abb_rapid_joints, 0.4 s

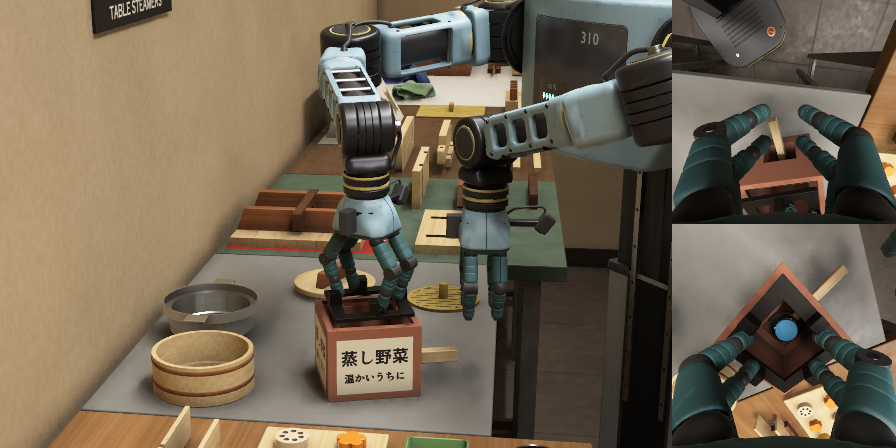R joints 86 9 -98 79 -91 83 134, 466 18 980, -4 -3 -100, -44 90 -1, 54, tips 18 -35 131, 19 35 131, -19 35 131, -19 -35 131. L joints 93 37 -112 127 -100 72 151, 334 90 961, 0 0 -100, 51 86 0, 26, tips 19 21 131, 19 -21 131, -19 -21 131, -19 21 131. Torso joints 787. Base. Camera 1153 1245 1471, -44 -85 -27, -89 46 -1
T_ROB_R: MoveAbsJ [85.6,8.5,-97.6,78.6,-91.4,83.5,134.2], vmax, fine, tool0;
T_ROB_R: g_MoveTo 54.4;
T_ROB_R: Set_thumb [18.2,-35.4,130.7];
T_ROB_R: Set_index [18.6,35.2,130.8];
T_ROB_R: Set_middle [-18.6,34.7,131.0];
T_ROB_R: Set_ring [-18.6,-34.9,131.0];
T_ROB_L: MoveAbsJ [93.5,36.6,-112.0,126.6,-100.3,72.4,150.6], vmax, fine, tool0;
T_ROB_L: g_MoveTo 25.8;
T_ROB_L: Set_thumb [18.6,21.1,130.7];
T_ROB_L: Set_index [18.6,-20.8,131.1];
T_ROB_L: Set_middle [-18.6,-21.3,131.3];
T_ROB_L: Set_ring [-18.6,21.1,131.1];
Set_torso [787.4];
Set_base [0.0,0.0,0.0];

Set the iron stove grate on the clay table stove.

T_ROB_R: MoveAbsJ [84.9,7.2,-97.9,76.0,-91.1,83.7,132.9], vmax, fine, tool0;
T_ROB_R: g_MoveTo 39.4;
T_ROB_R: Set_thumb [18.5,-28.8,130.2];
T_ROB_R: Set_index [17.6,23.2,128.8];
T_ROB_R: Set_middle [-19.6,23.9,129.1];
T_ROB_R: Set_ring [-19.6,-23.9,129.1];
T_ROB_L: MoveAbsJ [93.5,36.6,-112.1,126.6,-100.4,72.4,150.6], vmax, fine, tool0;
T_ROB_L: g_MoveTo 26.1;
T_ROB_L: Set_thumb [18.6,20.6,130.8];
T_ROB_L: Set_index [18.6,-21.0,131.1];
T_ROB_L: Set_middle [-18.6,-21.2,131.3];
T_ROB_L: Set_ring [-18.6,21.2,131.1];
